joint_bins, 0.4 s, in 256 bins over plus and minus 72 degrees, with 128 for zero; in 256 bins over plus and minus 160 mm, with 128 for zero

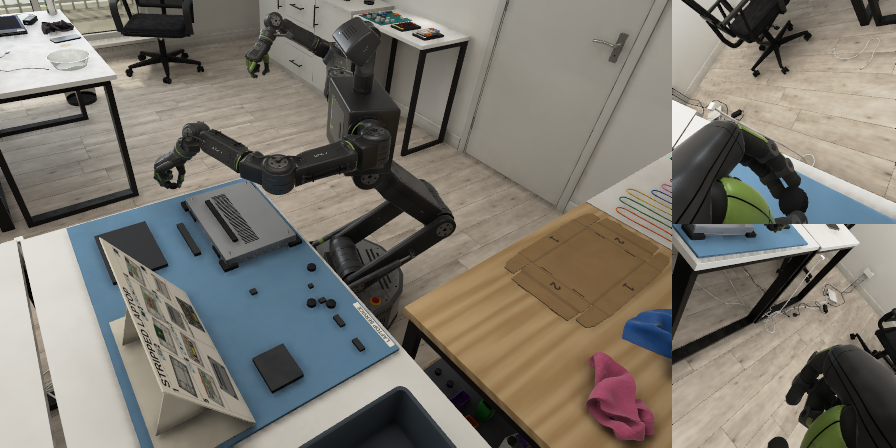R joints 99 105 -71 103 118 -88 -36, 305 -479 205, 0 0 -100, 76 64 0, 17, tips 17 24 107, 17 70 108, 7 43 74, -10 40 66, -21 39 59. L joints 87 21 -83 70 64 -64 37, 649 63 83, 0 0 -100, -96 27 0, 18, tips 16 -30 124, 24 -63 126, 6 -62 125, -10 -40 58, -21 -40 53. Torso joints 260. Base. Camera 491 1351 954, -23 -74 -64, -97 24 7

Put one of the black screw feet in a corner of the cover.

128 128 128 128 128 128 128 47 128 128 128 128 128 128 128 128 128 128 128 128 128 128 128 125 161 134 170 140 127 111 9 128 128 128 128 128 128 128 128 128 127 127 127 128 127 127 128 128 128 128
